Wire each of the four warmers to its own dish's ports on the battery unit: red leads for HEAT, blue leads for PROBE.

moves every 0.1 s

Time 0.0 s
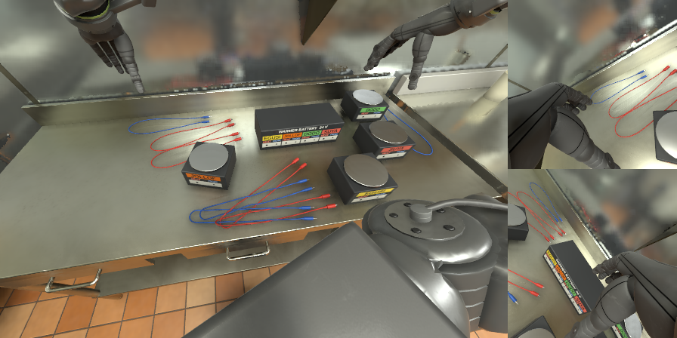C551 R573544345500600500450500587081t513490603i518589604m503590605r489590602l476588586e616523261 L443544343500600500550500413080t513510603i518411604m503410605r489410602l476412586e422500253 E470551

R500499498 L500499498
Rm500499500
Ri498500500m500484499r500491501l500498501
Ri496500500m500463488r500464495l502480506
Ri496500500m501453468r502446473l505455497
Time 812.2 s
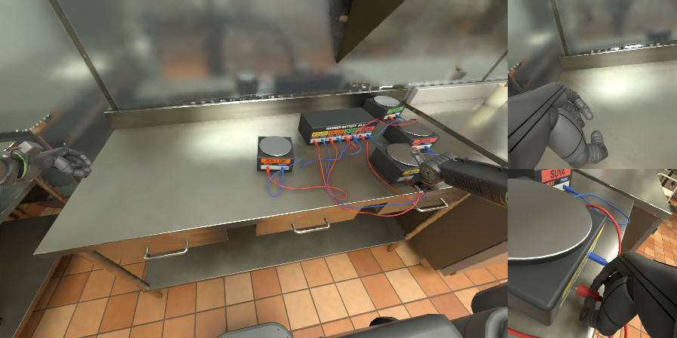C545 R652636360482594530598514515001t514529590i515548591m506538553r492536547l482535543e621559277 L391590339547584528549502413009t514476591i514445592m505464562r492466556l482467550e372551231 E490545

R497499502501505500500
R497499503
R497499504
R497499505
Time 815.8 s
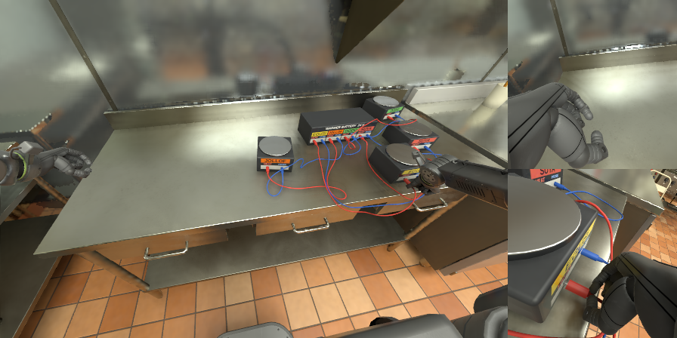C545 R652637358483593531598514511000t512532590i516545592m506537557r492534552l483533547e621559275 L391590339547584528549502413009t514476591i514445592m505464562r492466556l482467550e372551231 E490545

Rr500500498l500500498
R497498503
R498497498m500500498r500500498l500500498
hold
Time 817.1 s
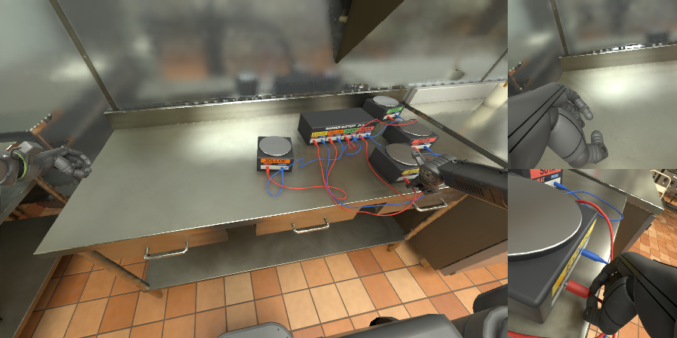C545 R652637359483594531598514510000t512532590i516545592m506538552r491536547l482535542e621560276 L391590339547584528549502413009t514476591i514445592m505464562r492466556l482467550e372551232 E490545

hold
hold
hold
R494497507
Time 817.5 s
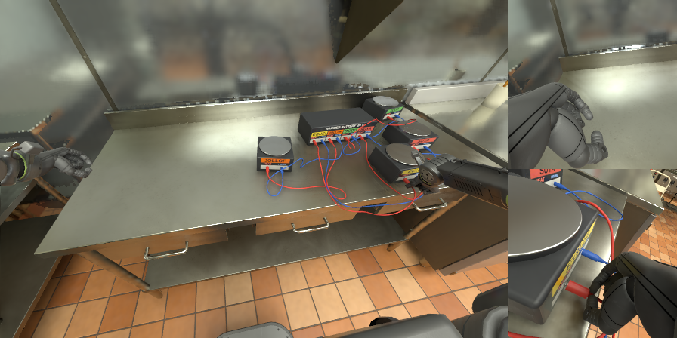C545 R652637359483594531598514510000t512532590i516545592m506538552r491536547l482535542e621560277 L391590339547584528549502413009t514476591i514445592m505464562r492466556l482467550e372551232 E490545

R493496507
R492496507
hold
hold
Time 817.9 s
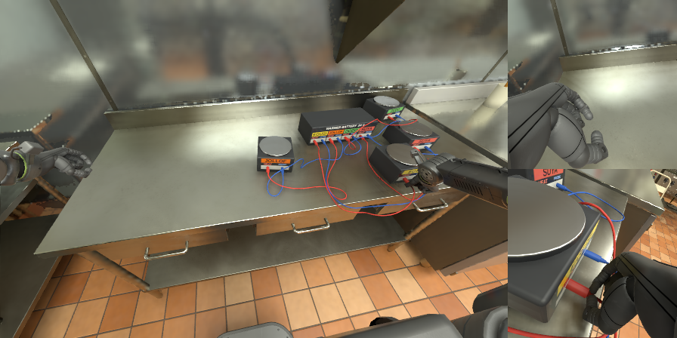C545 R652636359483594531598514510000t512532590i516546592m506538552r491536547l482535542e621560276 L391590339547584528549502413009t514476591i514445592m505464562r492466556l482467550e372551231 E490545

hold
R498499500
R500499496
R500499495
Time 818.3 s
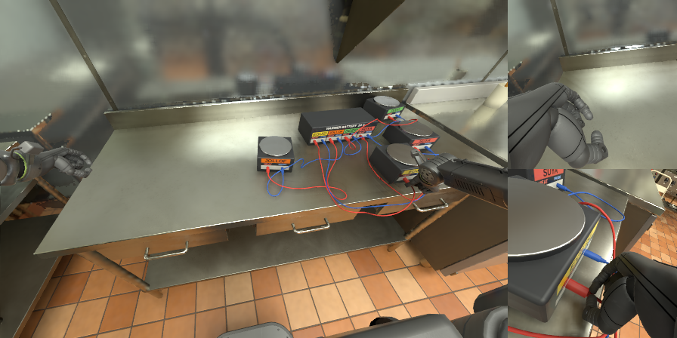C545 R652636359483593532598514510000t513532590i516545592m506538552r491536547l482535542e621559275 L391590339547584528549502413009t514476591i514445592m505464562r492466556l482467550e372551231 E490545

hold
R500499496
hold
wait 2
Rt502509495i502491494m500500501l500500501
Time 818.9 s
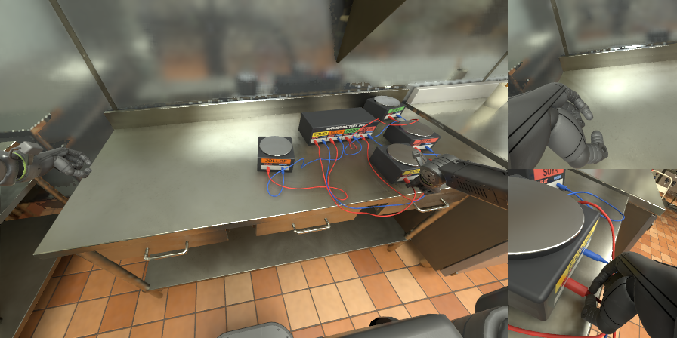C545 R652636358483593532598514511000t514532590i516545592m506538552r491536547l482535542e622559273 L391590338547584528549502413009t514476591i514445592m505464562r492466556l482467550e372551230 E490545

R500499498t501502497i500498497m500499504r500500501
Rt500494500i499507499m499499505r500499504l501498504
Rt500492500i499510500m499498507r500498508l501498506
Rt500491501i499511501m500500504
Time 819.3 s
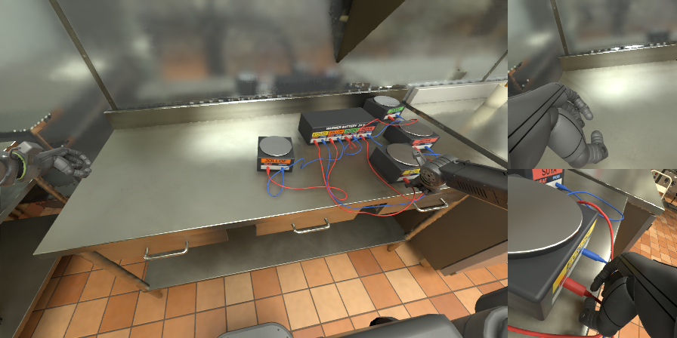C545 R652636358483593531598514511003t514528590i515550591m505536558r491534551l482533546e622559274 L391590338547584528549502413009t514476591i514445592m505464562r492466556l482467550e372551230 E490545

Rt500495501i499505501
Rt500499500m500501503l500500501
Rl500500501
hold
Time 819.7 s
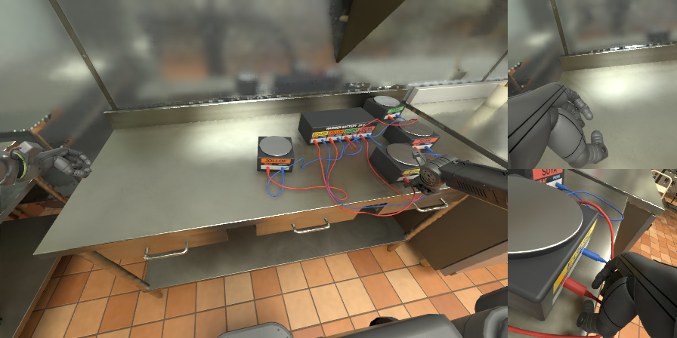C545 R652636358483593531598514511010t514524590i514556592m505537562r491534555l482533550e622559274 L391590338547584528549502413009t514476591i514445592m505464562r492466556l482467550e372551230 E490545

hold
R501496498
R502492497
R502487494
R502483490
